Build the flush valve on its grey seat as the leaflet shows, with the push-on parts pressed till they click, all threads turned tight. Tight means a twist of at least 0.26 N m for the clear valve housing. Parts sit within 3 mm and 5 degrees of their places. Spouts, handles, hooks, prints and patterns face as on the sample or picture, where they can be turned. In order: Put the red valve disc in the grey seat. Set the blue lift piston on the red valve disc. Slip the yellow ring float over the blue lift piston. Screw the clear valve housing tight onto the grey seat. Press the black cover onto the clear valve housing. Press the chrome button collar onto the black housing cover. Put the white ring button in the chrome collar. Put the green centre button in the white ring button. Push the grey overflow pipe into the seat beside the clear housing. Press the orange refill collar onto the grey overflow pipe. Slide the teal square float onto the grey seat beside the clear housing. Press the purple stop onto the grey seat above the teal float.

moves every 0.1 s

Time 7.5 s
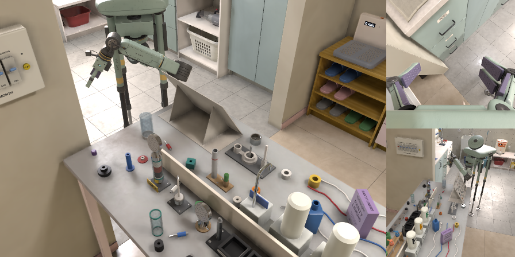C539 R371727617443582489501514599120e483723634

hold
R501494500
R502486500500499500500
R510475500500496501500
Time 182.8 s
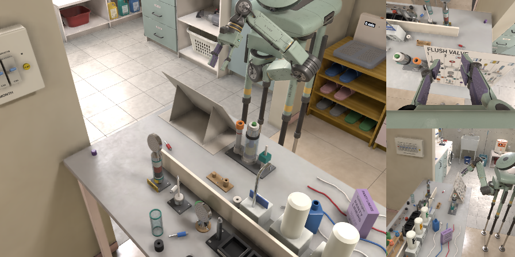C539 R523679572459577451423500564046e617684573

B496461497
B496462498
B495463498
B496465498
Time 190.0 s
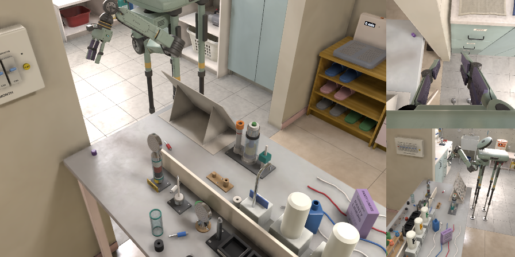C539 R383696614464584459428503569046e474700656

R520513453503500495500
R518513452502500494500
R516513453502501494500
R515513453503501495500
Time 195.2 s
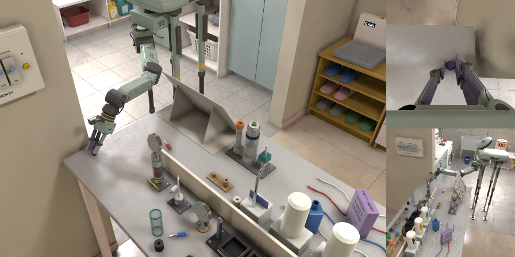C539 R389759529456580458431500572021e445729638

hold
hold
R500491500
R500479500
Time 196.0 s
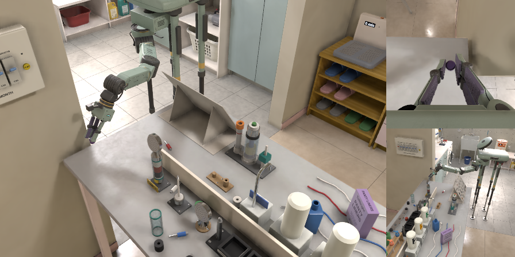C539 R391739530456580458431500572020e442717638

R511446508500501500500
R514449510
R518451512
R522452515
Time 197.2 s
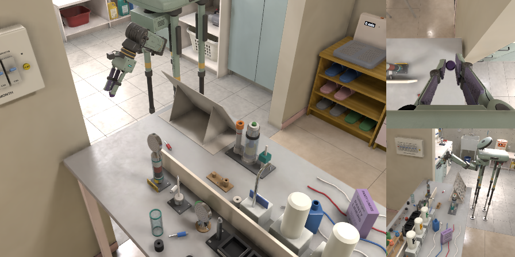C539 R416694547455580460433500575020e453693648

hold
hold
B500501500
B499504501
B498507502
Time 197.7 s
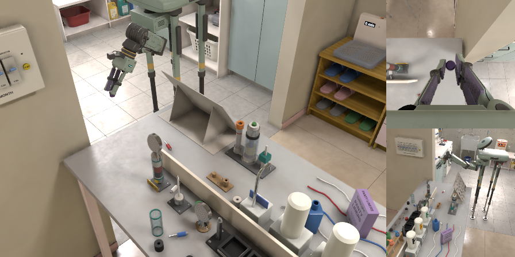C539 R417694547455580460433500574020e453693647

B497511504
B495515505
B494519506
B494522507
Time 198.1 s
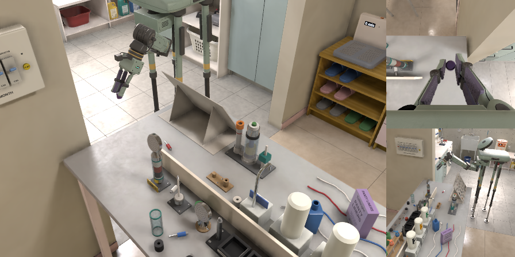C539 R426694543456580459432500574020e461693644

B493525508
B492528509
B491531510
B490534511
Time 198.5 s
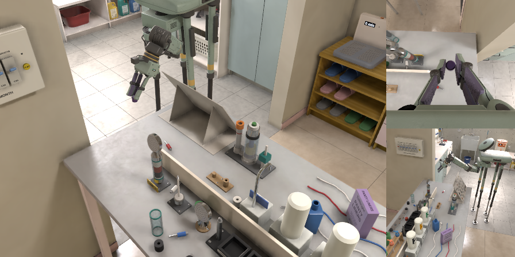C539 R441694538457580458431500572020e476693638

B490536511
B489538512
B488539512
B488541513
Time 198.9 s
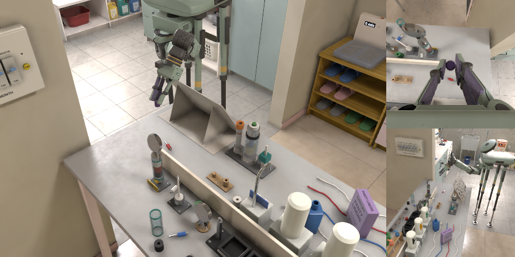C539 R464694529458580457428500569020e496693631

B488542513
B487543514
B487544514
B487544514
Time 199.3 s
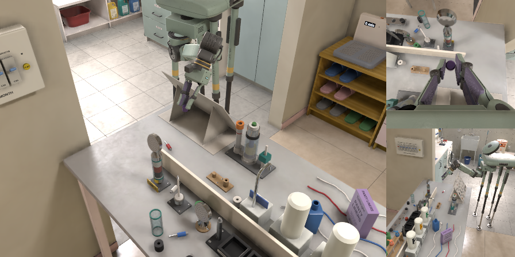C539 R496694520460580455425500566020e520693624

B487543514
B487543514
B488542513
B488541513
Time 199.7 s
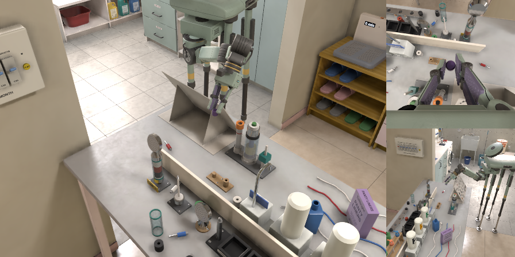C539 R524694513462580453422500563020e543693618

B488540513
B489538512
B490536511
B491533510
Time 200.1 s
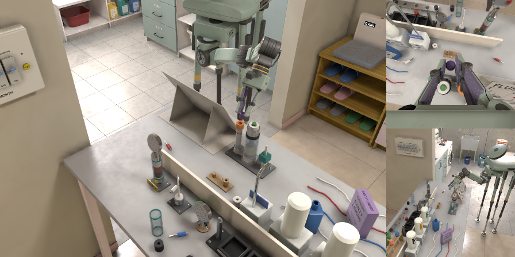C539 R549694508464580452420500560020e565693613

B491530510
B492528509
B493524507
B494521507
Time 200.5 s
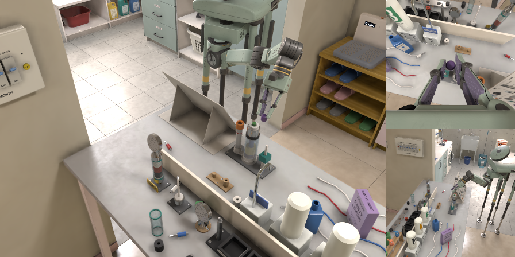C539 R566694505465580451418500558020e580693611

B495518506
B496514504
B497510503
B498506502
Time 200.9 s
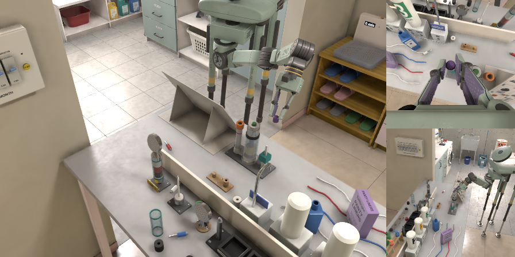C539 R577694503466580450417500556020e588693609

hold
hold
hold
R499506500
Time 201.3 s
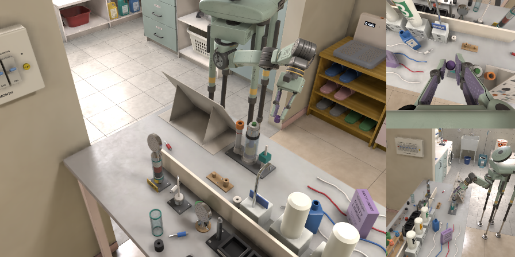C539 R578694503466580450417500556020e589693609

R498514500
R495527500500501500500
R493536501
R492541501
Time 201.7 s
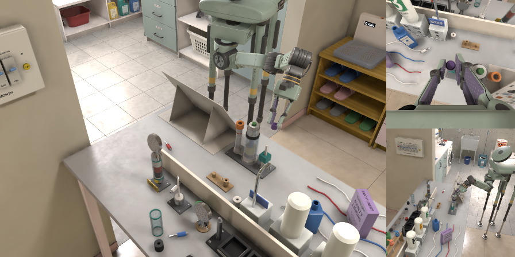C539 R576702503466580450418500557020e598702611

R492541501500501500500
R492536501
R494528501500501501500
R498521500
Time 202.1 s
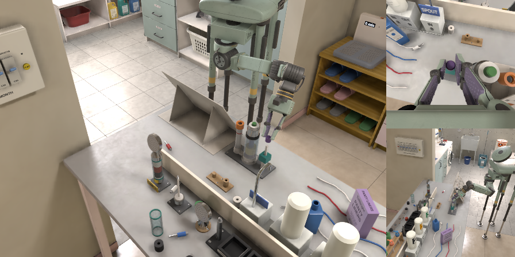C539 R573719503466580450418501557020e605713614

R500513500
R500507500
R500501500
hold
hold
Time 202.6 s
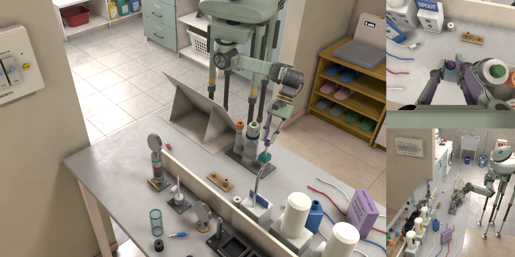C539 R572724503465580451418500558020e605715614

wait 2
R500504500501500500500
R500509500501500499500
R500512499
R500512499
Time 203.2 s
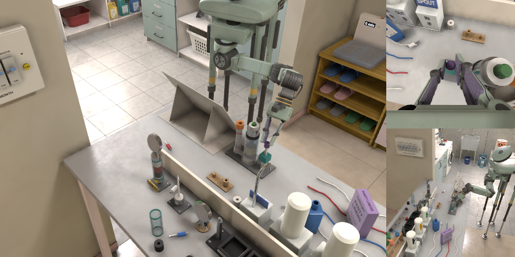C539 R572727503466580451418500558020e606716614

R500513500
R500514499
R500518499
R500522498
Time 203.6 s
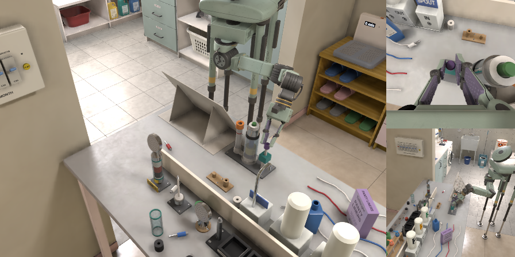C539 R572728503465579450418501558020e607718615

R500523498
hold
hold
R500511499
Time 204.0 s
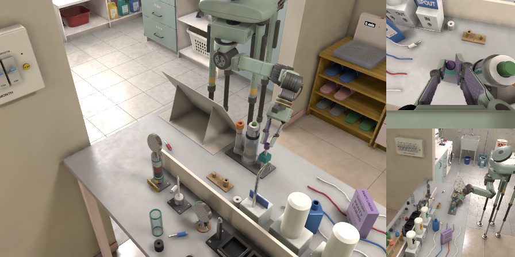C539 R573728503465578449418501558020e607719615

R500501499
R500498500
hold
hold
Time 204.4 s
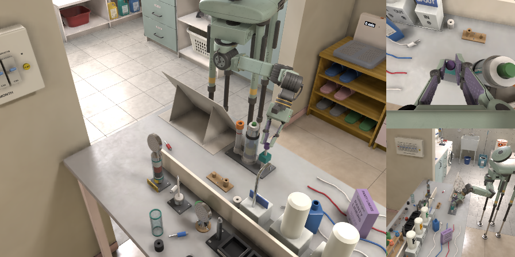C539 R572728503465580451418500558020e606717614

R500499500500500500512
hold
R500500500
hold
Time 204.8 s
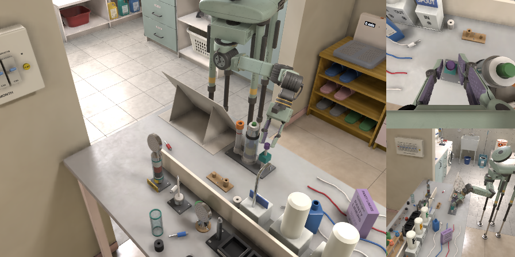C539 R572728503465580451418500558033e606717614

hold
hold
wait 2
R502494504
R505488508
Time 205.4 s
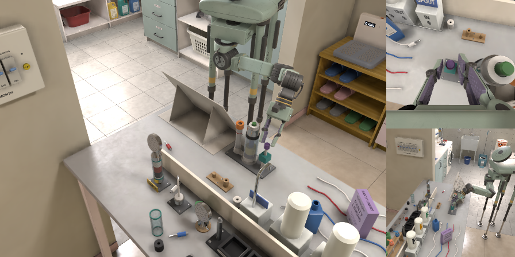C539 R573727504465580451418500558033e606717615

R508481511
R509478513500500500540
R511477516500500500540
R513478519500500500540
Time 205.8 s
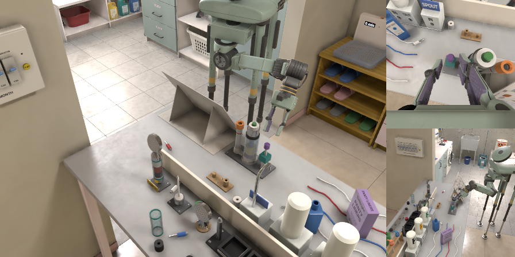C539 R577718509466580451418500558037e609713618

R518479526501500500540
R523482533501500500540
R523487534500500500538
R520493529
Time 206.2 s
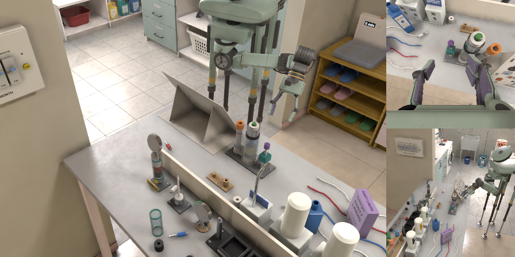C539 R586710523466580451418501557070e616710628

R513498520
R508501512
R504502505
hold
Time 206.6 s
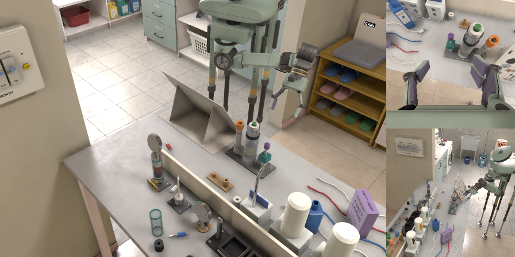C539 R590710529466580451418500557090e620712633

hold
hold
hold
hold
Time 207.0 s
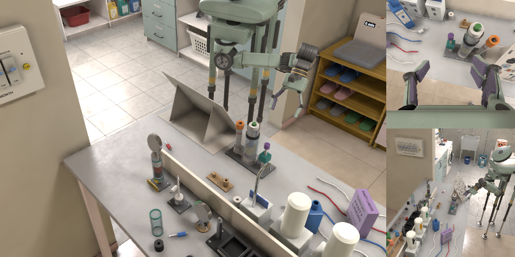C539 R590710528466580451418500557090e620712633

hold
hold
hold
hold
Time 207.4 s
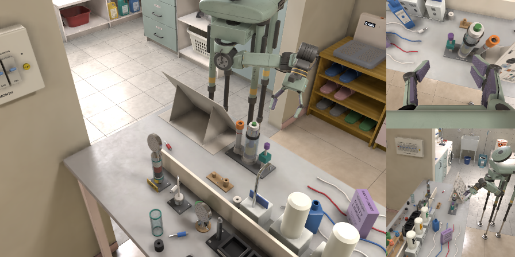C539 R590710528466580451418500557090e620712633

done
